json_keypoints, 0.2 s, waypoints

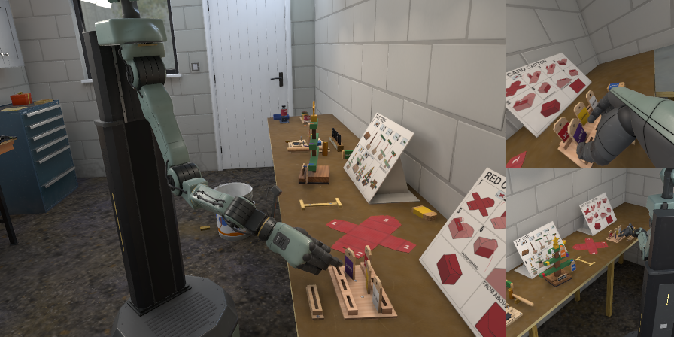R 836 54 71, 39 75 -53, 89 -46 -1, 28, tips 19 24 149, 20 89 150, 8 52 89, -13 48 80. Base. Camera 1334 -640 601, -71 63 -32, 68 73 -6
{"arm": {"points": [789.3, -36.1, 135.0, 814.7, 65.1, 71.0, 857.1, 42.9, 70.6], "thumb": [19.3, 23.6, 148.7], "index": [20.0, 89.1, 150.0], "middle": [8.0, 52.2, 89.5], "ring": [-13.3, 48.4, 80.0]}, "base": [0.0, 0.0, 0.000]}

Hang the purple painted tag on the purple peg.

{"arm": {"points": [801.2, -41.4, 133.3, 825.1, 60.5, 70.0, 867.7, 39.2, 69.7], "thumb": [19.6, 23.9, 148.8], "index": [19.9, 89.1, 150.0], "middle": [7.9, 52.3, 89.8], "ring": [-13.3, 48.3, 80.1]}, "base": [-0.2, 0.0, 0.000]}
